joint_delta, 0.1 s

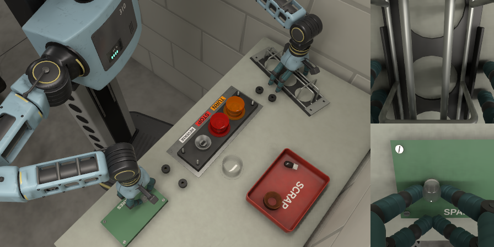R joints 73 96 -84 136 -97 81 -31, 318 -338 39, 0 0 -100, -31 -95 0, 14, tips 19 -16 131, 19 15 131, -19 6 127, -19 -6 127. L joints 84 31 -94 60 89 -82 86, 597 231 15, 0 0 -100, -55 -84 0, 107, tips 19 62 131, 19 -62 131, -19 -62 131, -19 62 131. Torso joints 679. Base. Camera 596 -530 927, -24 44 -87, 91 40 -5

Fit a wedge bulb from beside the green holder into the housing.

R525495533507539542509486t500510497i500484494m500494497r500506497 L500500500500500500500501t500500500i500500500m500500500r500499500 B500500500
